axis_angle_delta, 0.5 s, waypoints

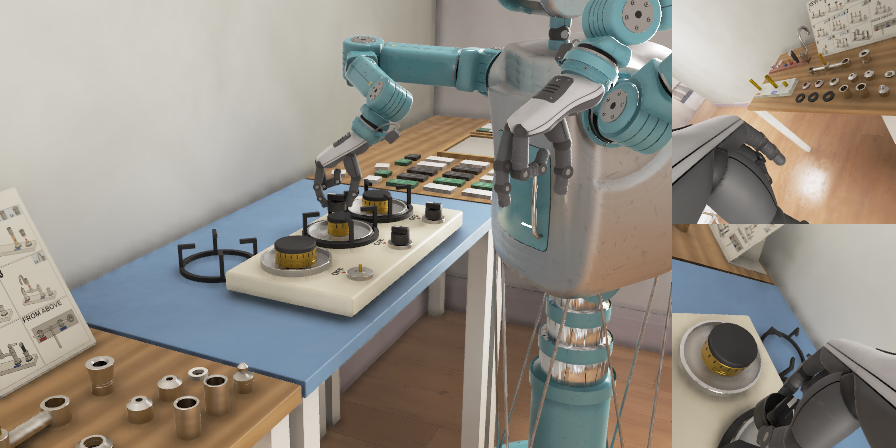R 461 -153 145, 0 0 -100, 97 -26 0, 19, tips 15 24 124, 16 70 125, 6 45 64. L 389 489 343, 0 0 -100, -97 -24 0, 48, tips 15 -3 124, 15 -90 126, 6 -43 74. Base. Camera 858 1334 628, -24 -91 -33, -96 26 -2

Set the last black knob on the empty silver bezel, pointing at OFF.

right position: -0.1 12.8 -3.5; rotation: 0.03 -0.05 -1.00 4.8; gripper: 0.3; thumb: 0.1 1.2 -0.3; index: 0.2 -1.3 -0.3; middle: 0.0 0.0 0.0
left position: 0.0 0.0 0.0; rotation: -0.97 -0.05 -0.25 0.1; gripper: 4.9; thumb: 0.0 0.0 0.0; index: 0.0 0.0 0.0; middle: 0.0 0.0 0.0
base: 0.0 0.0 0.0
